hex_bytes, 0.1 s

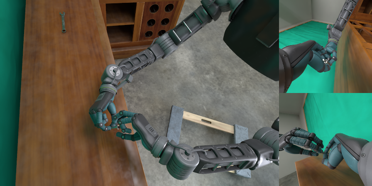R -29 573 184, 33 42 -85, -62 -58 -53, 0, tips 17 35 106, 20 50 107, 6 45 63, -10 43 56. L 1 552 192, -83 56 9, 24 50 -83, 30, tips 15 -24 125, 24 -69 125, 7 -69 125, -10 -40 66. Base. Camera 1629, 11 85 51, 99 -13 0

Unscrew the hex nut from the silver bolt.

800800800800800800FFF8008008008008008008008008008008008007FE80F7F97F780EA94B09800800800800800800800800800800800800800800800
